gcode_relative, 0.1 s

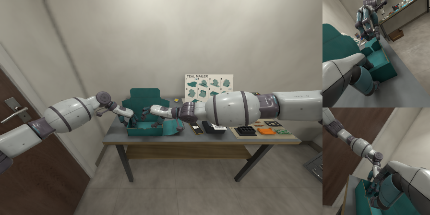R 724 74 125, 21 54 -82, 31 75 58, 49, tips 21 23 153, 30 93 155, 6 93 155. L 794 218 23, 1 -9 -100, -14 99 -9, 4, tips 22 -50 151, 30 -72 154, 6 -76 154. Base. Head 0 34. Camera 239 -1 559, 82 0 -57, 0 -100 0

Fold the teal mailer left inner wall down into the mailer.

T1 G91 G1 X2.6 Y21.1 Z-3.7 A1.5 B-0.6 C4.1 S48.9
T2 G91 G1 X0.0 Y0.0 Z0.0 A0.0 B0.0 C0.0 S0.1
T2 M100 (thumb) 0.1 0.9 0.5
T2 M100 (index) -0.6 1.1 -0.9
